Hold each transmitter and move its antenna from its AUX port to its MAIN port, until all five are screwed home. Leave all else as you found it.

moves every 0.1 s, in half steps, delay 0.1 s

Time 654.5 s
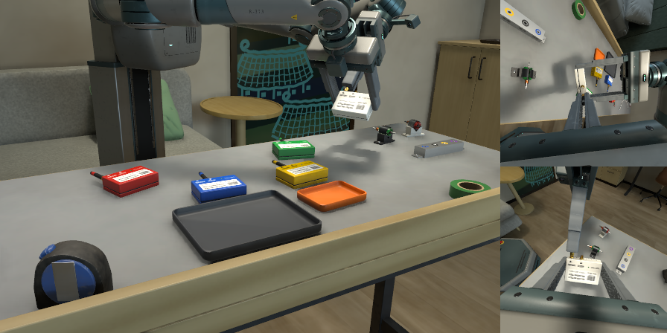C519 R556548489536576555583501444079e449495472 L552540496457565438460424449006e543511614

hold
hold
hold
hold
L499496504500500500515
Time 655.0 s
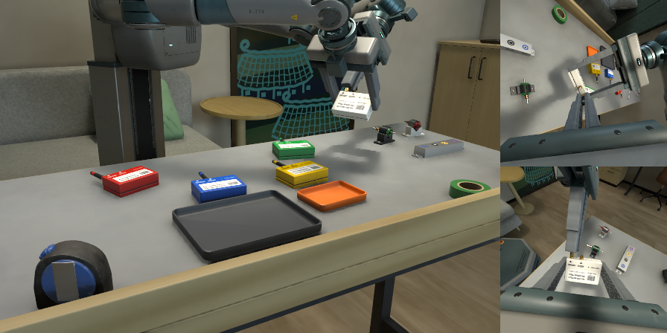C519 R556548489536576555583501444079e449495472 L552540496457565437446426461006e543511614

hold
hold
hold
L498498506502494505500
L498498506519470528500
L498498506537442554500e500492496
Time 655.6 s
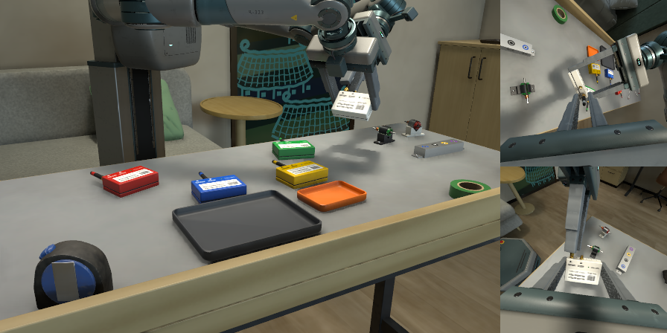C519 R556548489536575555583501445079e448495472 L552540496457565437446426460021e543511614

L497498503553420577500
L497496503559410588500
L497496503562406591500
L498496506563404594500e500488494
L498498506563404594500
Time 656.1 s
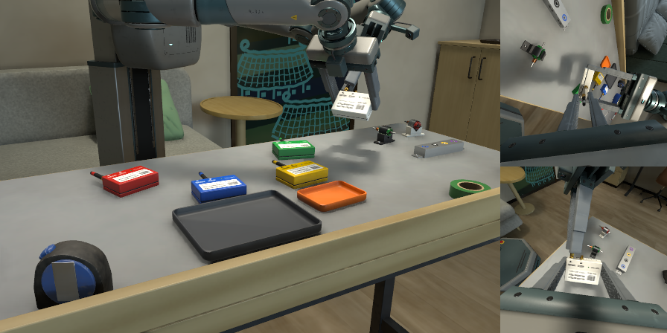C519 R556548489536575555583501445079e448495472 L552540496457565437510434425021e543511614

L498498506564402592500
L499496504563402594500
L499496504565402595500
L499498504565404595500
L499498504565404595500e494486487
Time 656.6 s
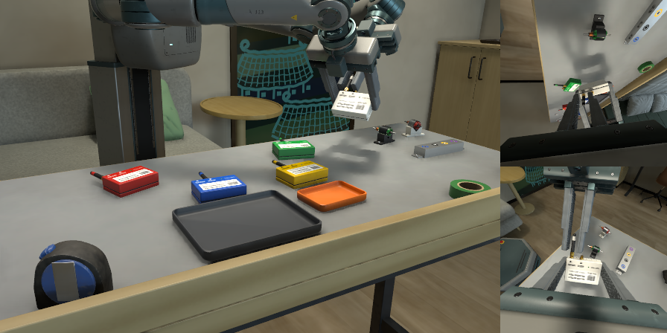C519 R556548489536575555583501445079e448495472 L552540496457565437582498443021e544510615

L499498504563404594500
L499496504564404592500
L498496506564404592500
L496498505563404594500
L497498503563402594500e500490496
